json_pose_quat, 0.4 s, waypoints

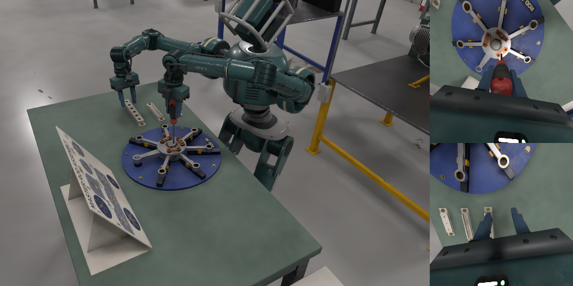R 411 -376 156, 3 14 -99, 99 -15 1, 42. L 429 -83 243, 0 -4 -100, -9 100 -4, 33. Base. Camera 1212 734 955, -63 -49 -60, -64 77 4
{"right": {"position": [0.411, -0.376, 0.156], "rotation": [0.045, -0.756, -0.651, -0.058], "gripper": 0.042}, "left": {"position": [0.429, -0.083, 0.243], "rotation": [0.001, 0.044, -0.999, 0.021], "gripper": 0.033}, "base": [0.000, 0.000, 0.000]}

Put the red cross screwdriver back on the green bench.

{"right": {"position": [0.407, -0.260, 0.186], "rotation": [0.126, -0.745, -0.638, -0.149]}, "left": {"position": [0.424, -0.034, 0.245], "rotation": [0.090, 0.279, -0.939, 0.180], "gripper": 0.000}}
